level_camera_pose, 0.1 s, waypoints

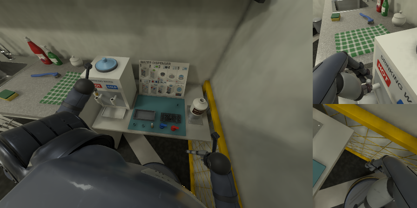R 222 642 122, -49 81 32, 85 53 -4, 96, tips 15 -12 123, 21 106 124, 4 106 125, -13 107 122, -28 104 102. L -391 476 455, 8 83 55, 99 -1 -13, 5, tips 15 -35 124, 25 -54 126, 6 -55 125, -10 -42 60, -21 -41 54. Base. Head 28 54. Camera 763, 0 81 59, 100 0 0
R556661280451581532585553496096t500500500i500500500m500500500r500500500l500500500 L402619364508583555599499487005t500500500i500500500m500500500r500500500l500500500 B500500500 E500500

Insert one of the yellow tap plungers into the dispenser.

L398623364506583555599500489000t502493498i498507498m501501500r500501501
